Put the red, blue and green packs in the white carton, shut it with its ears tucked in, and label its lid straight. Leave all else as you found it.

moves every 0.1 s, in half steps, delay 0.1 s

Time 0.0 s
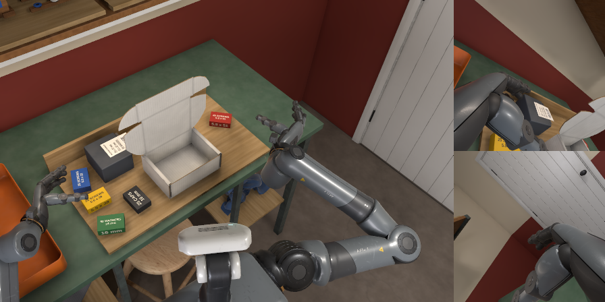C550 R555724475461509592592495539096t517487622i529606624m506607625r482607621e623742378 L412750424573521565567495426096t517513622i529394624m506393625r482393621e403783297

hold
R500496500 L500496500
R500486500e500486500 L500486500e500486500
R500472500e500470500 L500472500e500470500
R501460498e500460500 L500458500e500460500
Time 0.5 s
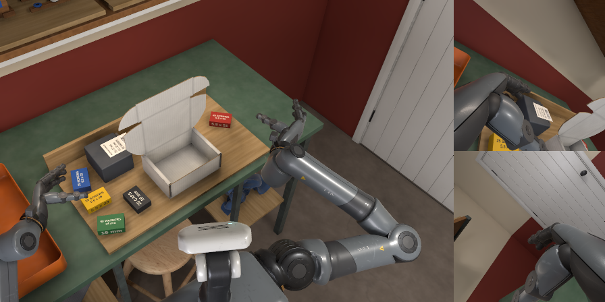C550 R555720475461509592592495539096t517487622i529606624m506607625r482607621e623739378 L412747425573521565567496426096t517513622i529394624m506393625r482393621e402779297

R501450498e499458502 L501450498e497456501
R500450500e499460502 L500452500e497456501
R500456500e499460502 L500456500e497458501
R500462500e500462500 L500462500e500462500
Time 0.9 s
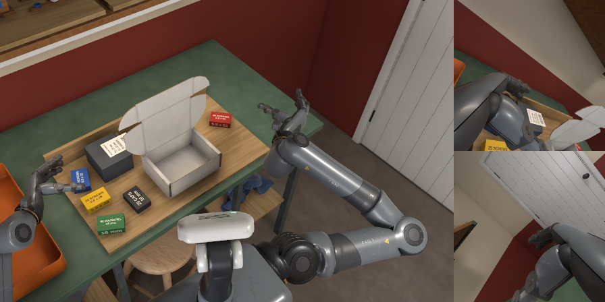C550 R555709475461509592592495539096t517487622i529606624m506607625r482607621e623729378 L412737424573521565567496426096t517513622i529394624m506393625r482393621e402769298

R500464500e500462500 L500462500e500462500
R500462500e500462500 L500462500e500462500
R500462500e500462500 L500462500e500462500
R500464500e500462500 L500464500e503464499
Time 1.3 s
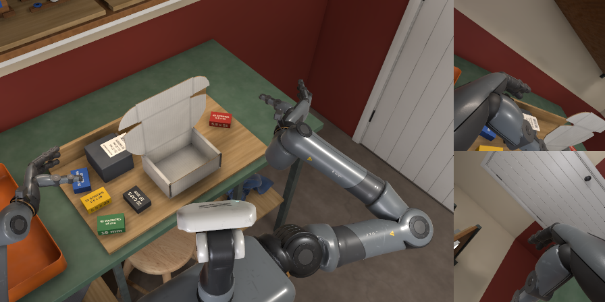C550 R555701475461509592592495539096t517487622i529606624m506607625r482607621e623721378 L412728424573521565567496426096t517513622i529394624m506393625r482393621e402761298

R500462500e500460500 L500462500e501462498
R500460500e500460500 L500460500e500460500
R500462500e501460498 L500462500e501462498
R500470500e500462496 L500470500e504466498
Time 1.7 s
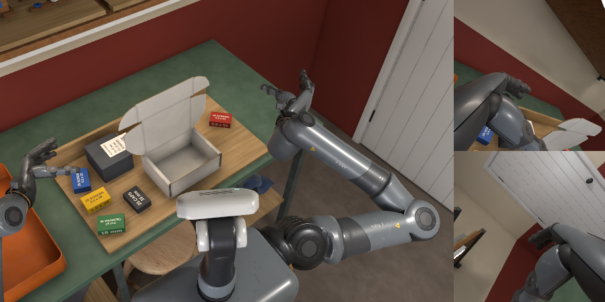C550 R555692475461509592592495539096t517487622i529606624m506607625r482607621e623712378 L412719425573521565567496426096t517513622i529394624m506393625r482393621e402752298

R500484500e500472496 L500484500e505478496
hold
hold
L500498500
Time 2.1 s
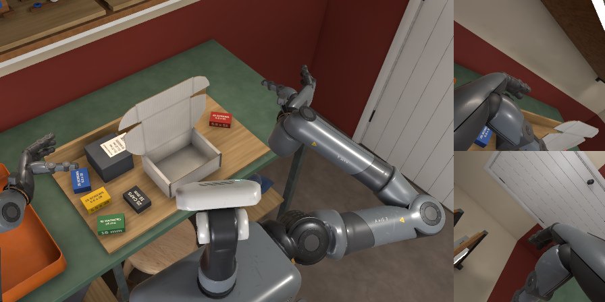C550 R555691475461509592592495539096t517487622i529606624m506607625r482607621e623708378 L412718425573520565567495426096t517513622i529394624m506393625r482393621e403749297

hold
hold
hold
Lr501507501
Lr503532498
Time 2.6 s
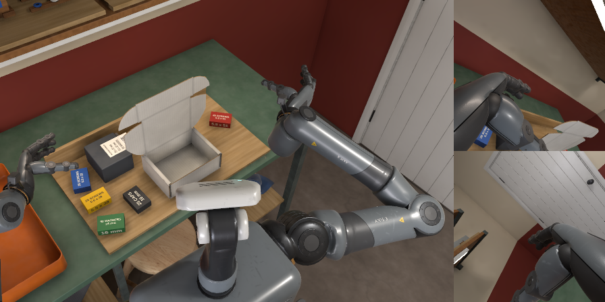C550 R555690475461509592592495539096t517487622i529606624m506607625r482607621e623708378 L412717424573521565567496426096t517513622i529394624m506393625r482394621e403749297

Lr505561475
Lr504557450
Lr502533453
hold
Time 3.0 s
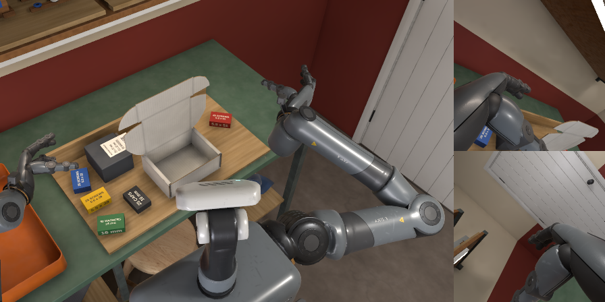C550 R555690475461509592592495539096t517487622i529606624m506607625r482607621e623708378 L412717424573521565567496426096t517513622i529394624m506393625r487460578e403749297

Lr500501492
Lr500500495
Lr500499496
L500496500500500496500
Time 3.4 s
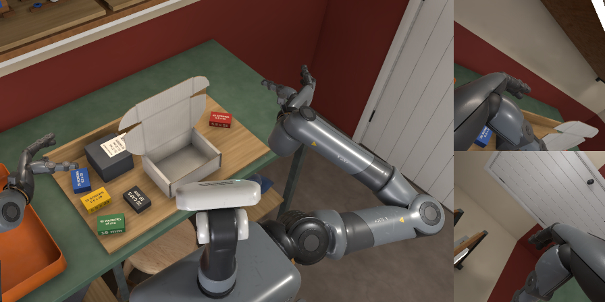C550 R555690475461509592592495539096t517487622i529606624m506607625r482607621e623708378 L412717424573521565567496426096t517513622i529394624m506393625r487460568e403749297

L502492501501500491500
L502486504502498485500
L504480505503498479500e498496503
L506474506504498473500e496494502
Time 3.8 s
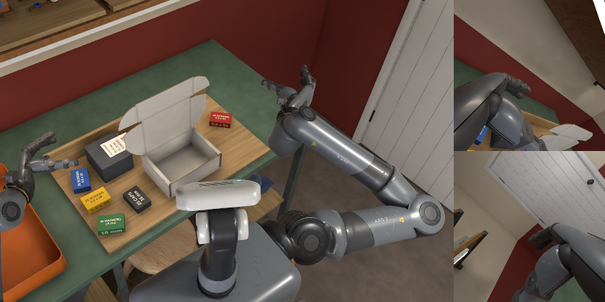C550 R555690475461509592592495539096t517487622i529606624m506607625r482607621e623708378 L412714425575511566567489426096t517513622i529394624m506393625r487460567e403749298

L505468507504498465500e497496505
L505464507504500458500e498498508
L504460509505500452500e498498508
L501458510504500445500e497498510
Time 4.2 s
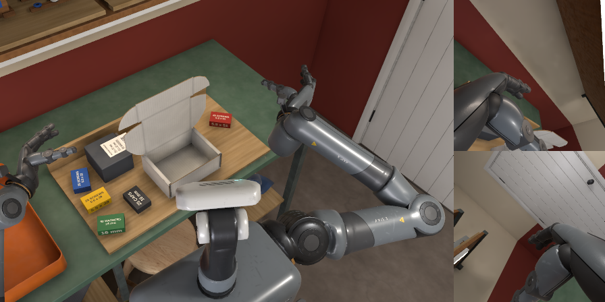C550 R555690475461509592592495539096t517487622i529606624m506607625r482607621e623708378 L413705427574486566561471426096t517513622i529394624m506393625r487460567e402748300

L499454509504500438500e497496510
L495452509504502433500e497496510
L492454509503504428500e497496512
L487456511501504422500e496496514
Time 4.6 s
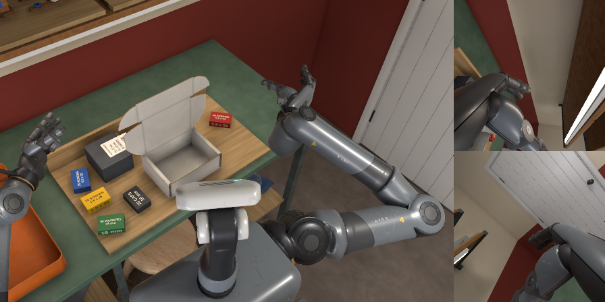C550 R555690475461509592592495539096t517487622i529606624m506607625r482607621e623708378 L412694429558449564538447424096t517513622i529394623m506393625r487460567e401747302

L484458512502506418500e496494514
L480462511500510412500e496494514
L475468511500512409500e496494514
L473476514498512404500
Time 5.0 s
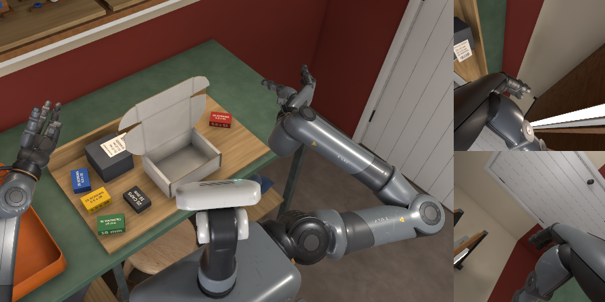C550 R555690475461509592592495539096t517487622i529606624m506607625r482607621e623708378 L406684431518423561492437423096t517513622i529394623m506393625r487460567e400746305

L471482518498514400500
L471492518499518398500
L472502521498518397500
L473510523497518394500
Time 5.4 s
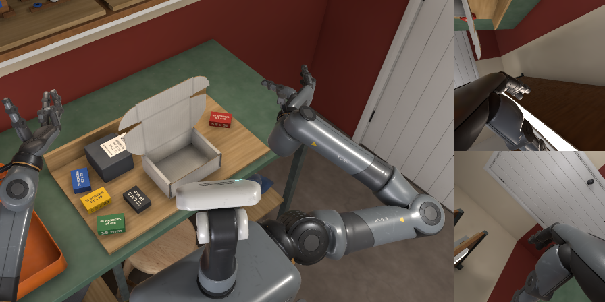C550 R555690475461509592592495539096t517487622i529606624m506607625r482607621e623708378 L398682436466430563440464428096t517513622i529394623m506393625r487460567e399744309

L477516524498520392500e497492517
L483524525498520392500e497490517
L487530527500518393500e495488516
L491534527501516392500e495488516
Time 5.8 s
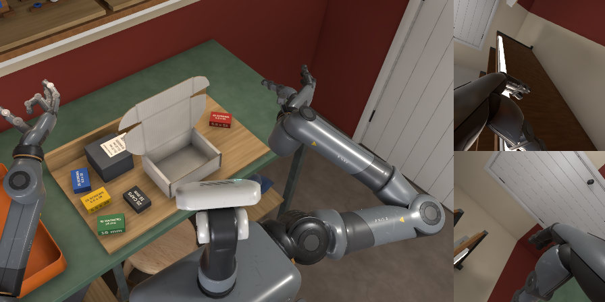C550 R555690475461509592592495539096t517487622i529606624m506607625r482607621e623708378 L392689442435474571424523439096t517513622i529394623m506393625r487460567e398742313

L497536526501514392500e495488516
L502538524501512394500e495488516
L505540524502510397500e495488516
L505542524501506399500e495488516
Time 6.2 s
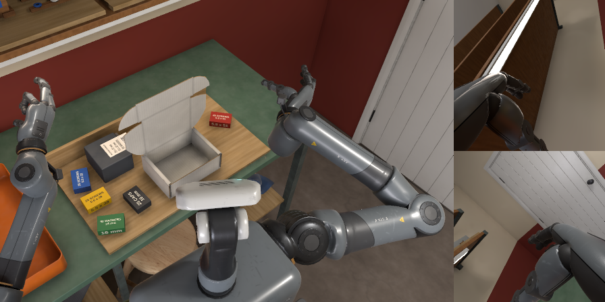C550 R555691475461509592592495539096t517487622i529606624m506607625r482607621e623708378 L392700448443526578460574446096t517513622i529394623m506393625r487460567e398740317

L507540520502502402500e497488517
L510540519503498404500e496488514
L511538518504496410500e496488514
L508538514503492416500e497488512
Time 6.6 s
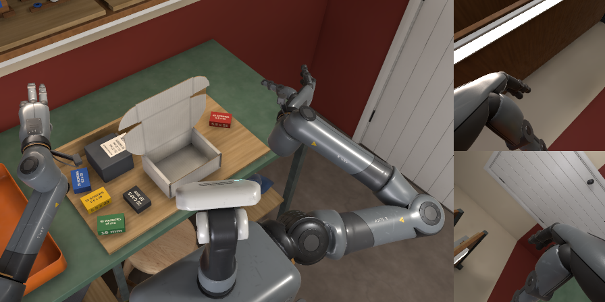C550 R555690475461509592592495539096t517487622i529606624m506607625r482607621e623709378 L395710453475556579521583448096t517513622i529394623m506393625r487460567e397737320

L506536513502490420500e497488512
L507538511502486425500e497488512
L507536508501484431500e497488512
L505534507501484436500e498490511
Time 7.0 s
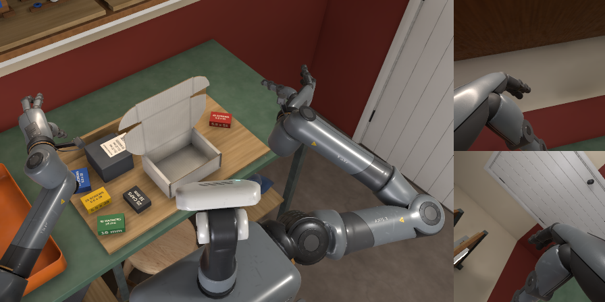C550 R555690475461509592592495539096t517487622i529606624m506607625r482607621e623708378 L397718455502561579568557454096t517513622i529394623m506393625r487460567e397735323

L504532505499482442500e499492509
L502530504500482449500e499492509
L502528501501482454500e498492508
L500526500500482461500e499494506
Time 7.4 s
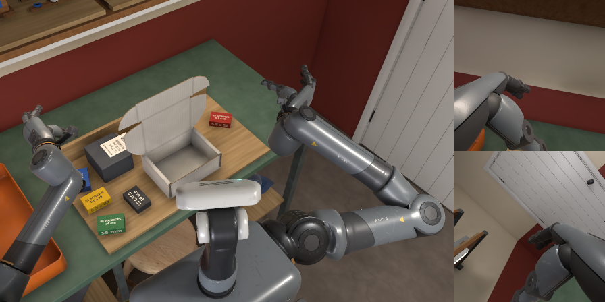C550 R555691475461509592592495539096t517487622i529606624m506607625r482607621e623708378 L399726456516557581591524465096t517513622i529394623m506393625r487460567e396733324

L500520500499484467500e499494506
L501518498498486471500e499494506
L501516498500488477500e499496502
L501512498500492484500e501496503
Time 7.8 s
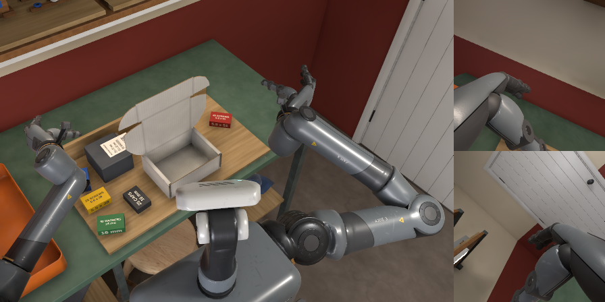C550 R555690475461509592592495539096t517487622i529606624m506607625r482607621e623708378 L399730456520553582597502475096t517513622i529394623m506393625r487460567e396732326

L500508500499494490500e499496502
L500506500500496493500
hold
hold
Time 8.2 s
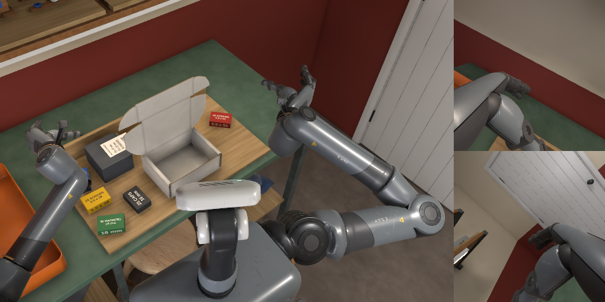C550 R555690475461509592592495539096t517487622i529606624m506607625r482607621e623708378 L399731456520552583598496478096t517513622i529394623m506393625r487460567e396732326

hold
L505522496490492501500t500495501i500504501m500505500
L510544492483484502500t500490502i499510501m500511500
L514556492480480502500t500487502i499511501m500512500
L514564492478476501500i499508500m500506500e518508529
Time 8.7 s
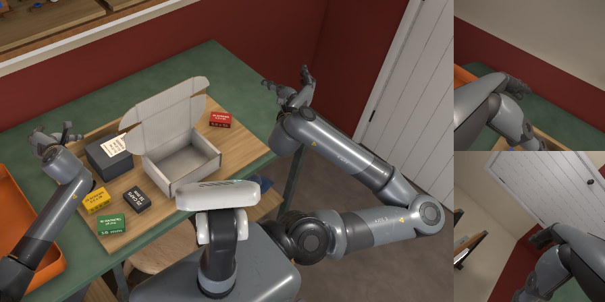C550 R555690475461509592592495539096t517487622i529606624m506607625r482607621e623708378 L400737455514559580599495487090t517507623i528402625m506401625r487460567e399734329

L515568490477476500500t500492502i500503501m500503500r500500499
L515570490477476500500t500506500i500501500m500502500
L515572490476476502500t500502499i500503500m500504500
L515570490476478502500t500499498i500502499e528510535
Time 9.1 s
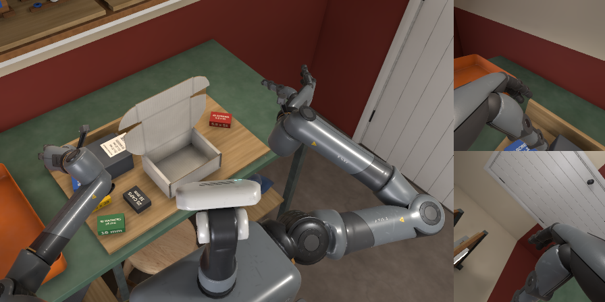C550 R555690475461509592592495539096t517487622i529606624m506607625r482607621e623708378 L403753452499572570600495506079t517502625i528407625m506406625r487460566e404737337

L514566492478478501500t500494501i500502500m500505500e530508536
L512562491478478501500t500477501i499511501m500513499r500500498e534510536
L511552493481482501500t500500499i500501500m500501500r500500501e530508532
L507536495486486501500t500505498i500498499m500497500r500500501
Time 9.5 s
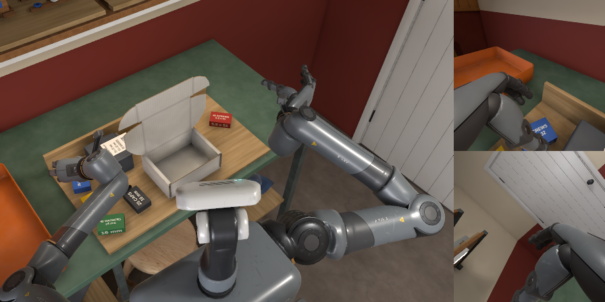C550 R555690475462509592592495539096t517487622i529606624m506607625r482607621e623708378 L405768450488582555597499523058t517489626i527414626m506415624r487460565e411739344

L504520498493492500500t500510498
Li500497500m500497500
hold
hold
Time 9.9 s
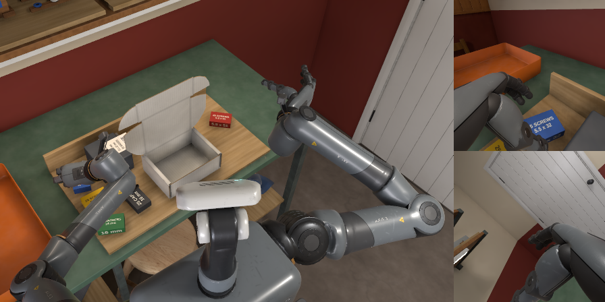C550 R555690475461509592592495539096t517487622i529606624m506607625r482607621e623709378 L406772450485585551596500528072t517498624i528409625m506410624r487460567e413739346

L498522503500496500500
L498546508500492500500
R500500500 L497550510500494500500
L498544511
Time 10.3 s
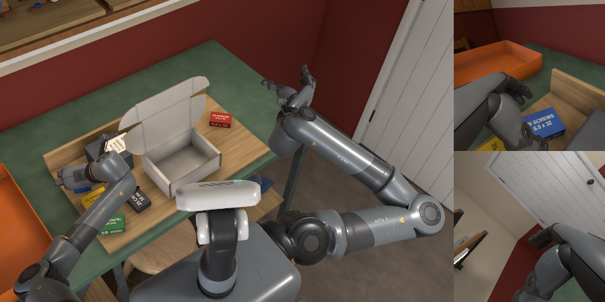C550 R555690475461509592592495539096t517487622i529606624m506607625r482607621e623709378 L405778451484585550595500531072t517498624i528409625m506409624r487460567e416741347

L497540510
L495534509
L497518505
L501504503500500500500
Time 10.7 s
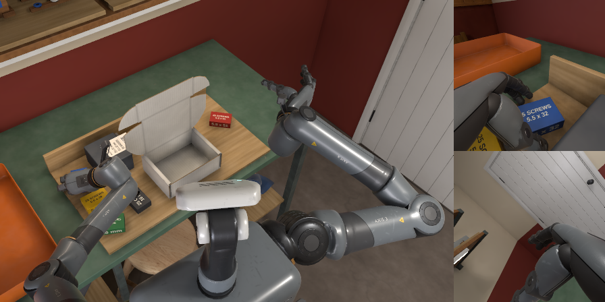C550 R555690475461509592592495539096t517487622i529606624m506607625r482607621e623709378 L404786453483585550595500532072t517498624i528409625m506410624r487460567e419743349

hold
hold
Lt500497500i500502500m500503501
Lt500492500i499507500m500509501
Lt500488500i499511500m500512500
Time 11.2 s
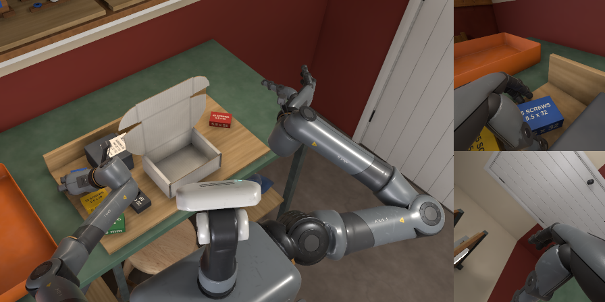C550 R555690475461509592592495539096t517487622i529606624m506607625r482607621e623709378 L405786453483585550595501532070t517496624i528410625m506409625r487460567e419743349

Lt500489500i499511500m500512500
Lt500490500i499510500m500512500
Lt500500499i500499500m500501500
Lt500496499i500500499m500501499r500500498
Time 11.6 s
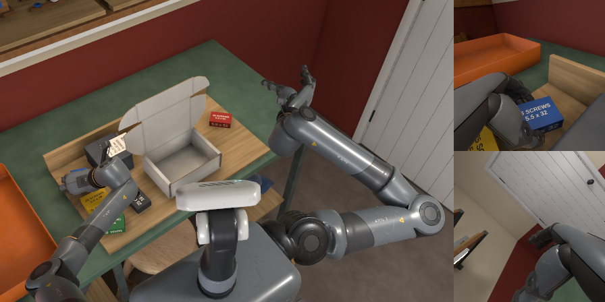C550 R555690475461509592592495539096t517487622i529606624m506607625r482607621e623709378 L404786453482585550595501532050t517486624i526421625m506418625r487460567e419743349

Lt501491499i500503499m500503499r500500497
L501500498t501489499i500505499m500505499
L502482497t501487499i499509500m500510499r500500497e488490497
L501460494500506500500r500500497
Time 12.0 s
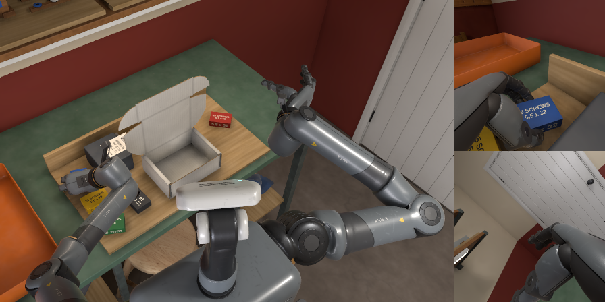C550 R555690475461509592592495539096t517487622i529606624m506607625r482607621e623709378 L405786453483585550595500532048t517484623i527419624m506419624r487460564e418742349

L502434485500518500500t501487498i499510499
L507422472501530498500t501486498r500500497
L522422462501534498500i499508499
L541430457500536500500t502485498m500506499r500500497e455486450
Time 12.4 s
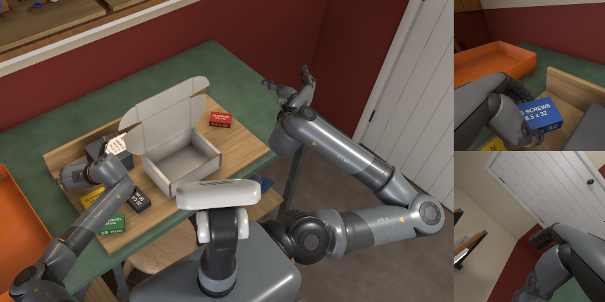C550 R555690475461509592592495539096t517487622i529606624m506607625r482607621e623709378 L407772449492585552599500516047t516485623i526422625m506421624r487460560e408740340

L563446463500536500500e468488463
L582460474500534500500e484494479
L594474485500530500500r500499499e498500499
L599482497500528500500
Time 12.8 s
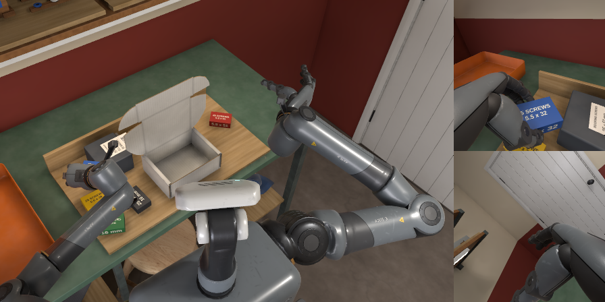C550 R555690475461509592592495539096t517487622i529606624m506607625r482607621e623708378 L422761441505585553599500490047t516485623i526421625m506421624r487460558e404738334

L599490509498526499500
L599494516498524499500r500499499
L599498525500524500500e529496542
L595498532500524500500e531492546
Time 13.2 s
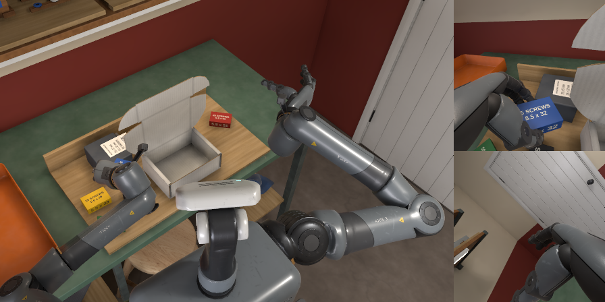C550 R555690475461509592592495539096t517487622i529606624m506607625r482607621e623708378 L445759443516585550596500470047t516485623i526421625m506421624r487458557e409739342

L591498539500522500500e537492547
L589500545501522498500e543490549
L586500550501522498500e545488550
L583498556500522500500e548484549
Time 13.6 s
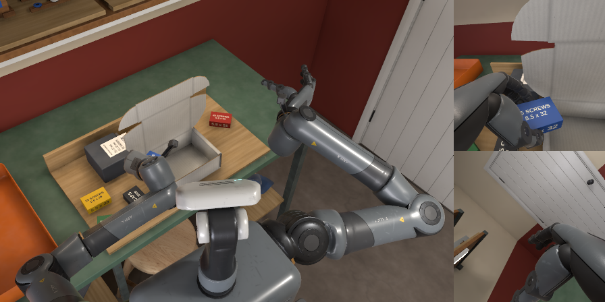C550 R555690475462509592592495539096t517487622i529606624m506607625r482607621e623708378 L465759453524585546589500454047t516485623i526421625m506421624r487458557e419737353

L578496564502524501500e551478548
L574496568503526499500e552474546
L564498570501528498500e549474540
L554500566501530498500e545476533
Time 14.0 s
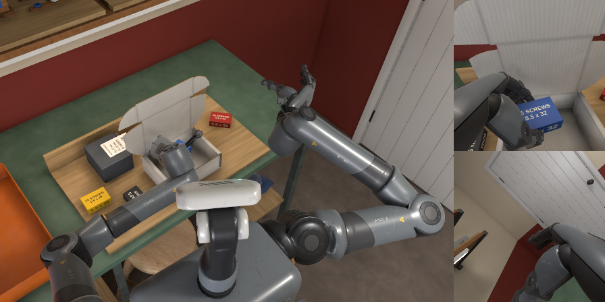C550 R555690475462509592592495539096t517487622i529606624m506607625r482607621e623708378 L483759467532585541579500438047t516485623i526421625m506421624r487458557e430731364

L539506553501528498500e532482521
L525512533501524498500e516488512
L510508515503514499500e505498503
hold
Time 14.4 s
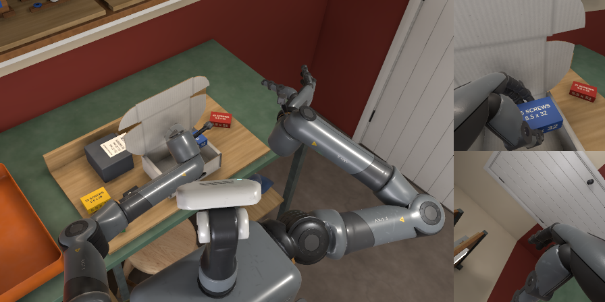C550 R555691475461509592592495539096t517487622i529606624m506607625r482607621e623708378 L492761477540585534565500424047t516485623i526421625m506421624r487458557e436728367

hold
hold
L501528498500502500500
L502558497
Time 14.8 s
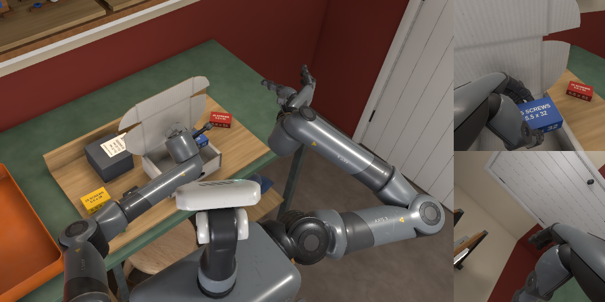C550 R555690475461509592592495539096t517487622i529606624m506607625r482607621e623708378 L491762477540585534564501423047t516485623i526421625m506421624r487458557e436730367

L499574497500502500500
L498574499e512524491
L499564497e511520493
L499546497e510516494
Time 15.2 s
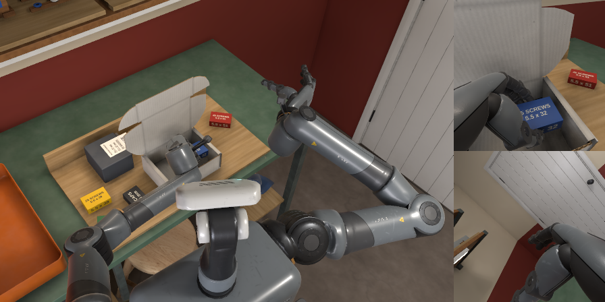C550 R555690475461509592592495539096t517487622i529606624m506607625r482607621e623708378 L491778477540585533563500423047t516485623i526421625m506421624r487458557e438735365

L500536500e509512496
L500526500
L498514499
hold
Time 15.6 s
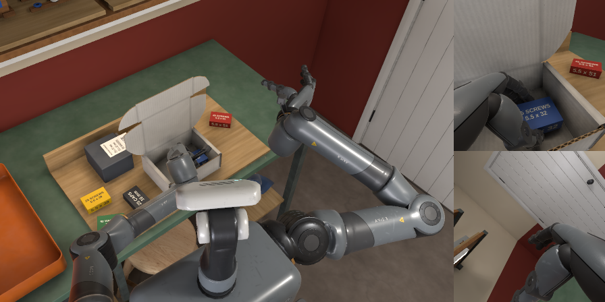C550 R555690475461509592592495539096t517487622i529606624m506607625r482607621e623708378 L492786477540585534563501423047t516484623i526421625m506421624r487458557e440737364

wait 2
L500502500t502489498i500506499m500505499r500499500
Lt501496500i500502500m500502500r500499500
Lt500501500i500499500m500499500r500501500
Lt500501500i500499500m500498500r500501500
Lt500501500i500498500m500497500
Lt500502500i500498500m500497500
Lt500505500i500495500m500495500r500500502
Li500496500m500494500r500501505
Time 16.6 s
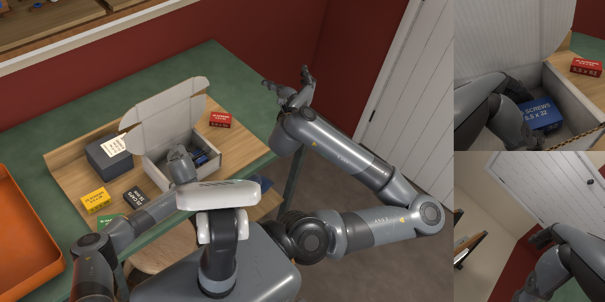C550 R555690475461509592592495539096t517487622i529606624m506607625r482607621e623708378 L492786477540585534563501423052t517487623i527419625m506419624r487458557e440738364

Lt500503500i500498500m500494501r500501505
Lr500501506
Lm500496501r500501505
Lr500500504
